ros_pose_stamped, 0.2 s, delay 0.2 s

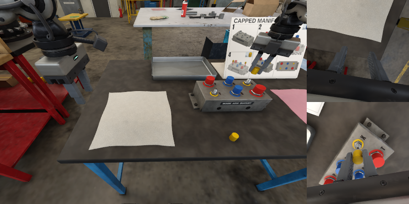R 549 -411 140, 0 0 -100, -65 -76 0, 20. L 381 199 158, 0 0 -100, -100 0 0, 44. Base. Head 0 45. Camera 121 0 383, 71 0 -71, 0 -100 0
right_pose: {position: {x: 0.5490, y: -0.4108, z: 0.1403}, orientation: {x: -0.939, y: 0.343, z: -0.002, w: 0.000}}
right_gripper: {position: 0.0200}
left_pose: {position: {x: 0.3810, y: 0.1990, z: 0.1582}, orientation: {x: -0.708, y: 0.706, z: 0.001, w: 0.000}}
left_gripper: {position: 0.0444}
base: {forward: 0.0000, left: 0.0000, turn_left: 0.000}
head: {pan: 0.000, tilt: 0.784}

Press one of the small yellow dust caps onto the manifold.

right_pose: {position: {x: 0.5490, y: -0.4112, z: 0.1111}, orientation: {x: -0.940, y: 0.342, z: -0.001, w: 0.001}}
right_gripper: {position: 0.0000}
left_pose: {position: {x: 0.3812, y: 0.1992, z: 0.1581}, orientation: {x: -0.708, y: 0.706, z: 0.001, w: 0.000}}
base: {forward: 0.0002, left: 0.0000, turn_left: 0.000}
